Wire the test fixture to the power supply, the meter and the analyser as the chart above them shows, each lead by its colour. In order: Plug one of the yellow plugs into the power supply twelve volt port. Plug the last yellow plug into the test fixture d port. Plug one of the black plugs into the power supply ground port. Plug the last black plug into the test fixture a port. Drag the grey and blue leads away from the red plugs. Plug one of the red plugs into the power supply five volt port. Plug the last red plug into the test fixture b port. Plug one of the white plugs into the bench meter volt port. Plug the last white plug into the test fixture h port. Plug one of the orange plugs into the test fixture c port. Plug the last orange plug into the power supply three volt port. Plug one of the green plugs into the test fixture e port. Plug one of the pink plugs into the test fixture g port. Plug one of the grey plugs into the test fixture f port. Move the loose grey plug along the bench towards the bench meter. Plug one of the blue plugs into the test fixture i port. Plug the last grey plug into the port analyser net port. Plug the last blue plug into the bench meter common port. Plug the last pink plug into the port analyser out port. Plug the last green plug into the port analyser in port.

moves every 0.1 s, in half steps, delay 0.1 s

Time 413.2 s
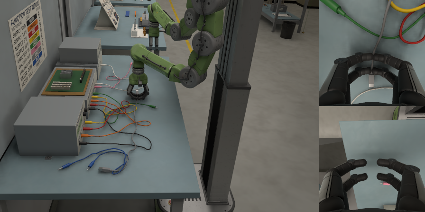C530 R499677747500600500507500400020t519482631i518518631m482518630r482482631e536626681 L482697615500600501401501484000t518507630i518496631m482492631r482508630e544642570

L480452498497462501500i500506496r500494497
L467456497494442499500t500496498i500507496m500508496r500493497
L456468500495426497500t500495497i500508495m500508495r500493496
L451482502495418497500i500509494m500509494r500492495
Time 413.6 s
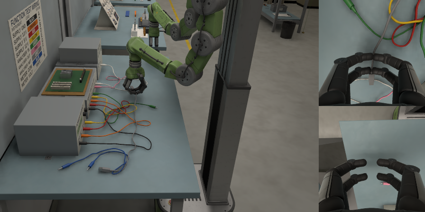C530 R499676747500600500507500400020t519482631i518518631m482518630r482482631e536626681 L476689615501600498414500448000t518507630i518496631m482492631r482508630e538640574

L449490501494416494500t500494497m500510494r500491495
L444488500494416494500i500510493r500490494
L443488502494416494500t500493496i500511492m500511493
L442490504497416494500i500512492m500512493r500489494
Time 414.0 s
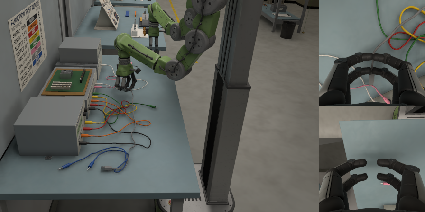C530 R498676747500600500507500400020t519482631i518518631m482518630r482482631e536626681 L466687615507600496452500412000t518507630i518496631m482492631r482508630e529638578

L436494503499422495500t500493495i500513491m500513492r500488493
L430500501499432495500t500492495r500487493
L434508499499458497500i500514490m500514491r500486492
L448514498500482500500t500491494i500515489m500515490r500486491
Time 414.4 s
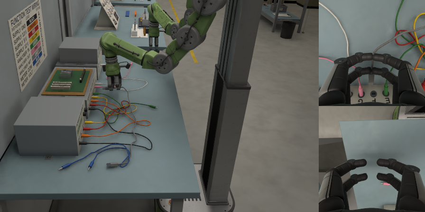C530 R498676747500600500507500400020t519482631i518518631m482518630r482482631e536626681 L450687616513599500505499400000t518507630i518496631m482492631r482507630e512631583

L471510497m500516490r500485491
L492502498t501490494i500516488m500517489r500485490
L502498497501500503500t501490493i500517487m500517488r500484489
L504498498t500489493i500518487m500518488r500483489
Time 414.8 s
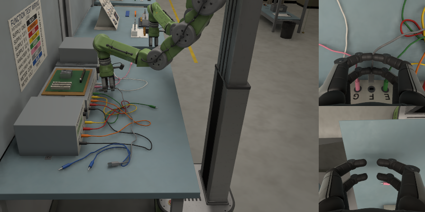C530 R498677747500600500507500400020t519482631i518518631m482518630r482482631e536626681 L446689616513599500507499400000t518507630i518496631m482492631r482507630e508629584

Lt500491494i500516489m500516489r500485490
hold
hold
L492502498493496508500
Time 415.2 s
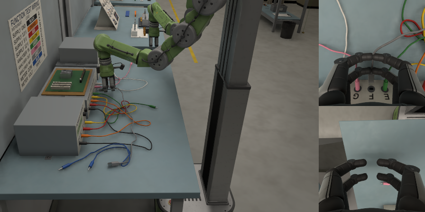C530 R499677747500600500507500400020t519482631i518518631m482518630r482482631e536626681 L446689616512599500507499400000t519507630i518496631m482492631r482507630e509629584

L483506497488494514500
L479508497491496511500
L480506498
L483502497499500502500
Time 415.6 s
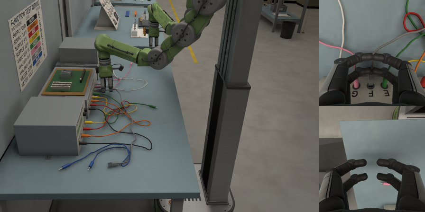C530 R499676747500600500507500400020t519482631i518518631m482518630r482482631e536626681 L442691616506600495510494401000t519507630i518496631m482492631r482507630e508628586

L489498496
L489494496t500488492i500519486m500519487r500482488
Lt500486491i500521483m500522484r500479485
Lt500485489i500524480m500525481r500476482
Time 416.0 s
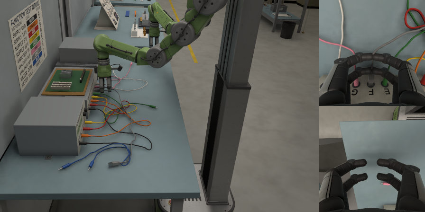C530 R499676747500600500507500400020t519482631i518518631m482518630r482482631e536626681 L441690616506600494510494401000t519506630i518496631m482492631r482507630e507627586

Lt500484488i500526478m500526479r500475480
Lt500483487i500526477m500527478r500474479
Li500527477
Lt500483486i500527476m500527477r500473478
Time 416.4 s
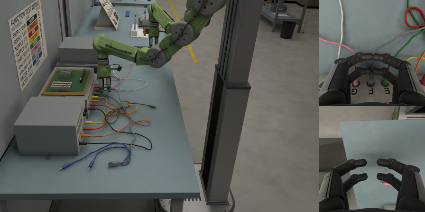C530 R499676747500600500507500400020t519482631i518518631m482518630r482482631e536626681 L441691616506600494510494401000t519506629i518496630m482493630r482508630e507627586

Lt500482486i500528475m500528476r500472477
hold
Lt500482485i500529474m500529475r500471476
L492496498t500481485i500529473m500529474r500471475
L485494498501500498500
L480494498m500530474
L476492498501500498500
